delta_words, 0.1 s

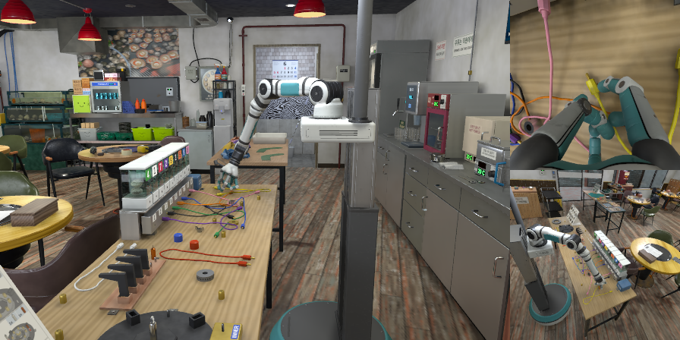R -189 559 2138, -44 88 -20, 79 48 37, 39, tips 0 28 100, 20 -6 146, 16 22 108, -16 22 109, -20 -6 147. Base. Camera 1418, 0 21 98, 100 1 0

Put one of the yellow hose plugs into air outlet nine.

R left 7 down 16 near 10 tipaway 1 cw 1 tipright 1 close 1t500500499i500500500m500500500r500500500l500500500 B500500500
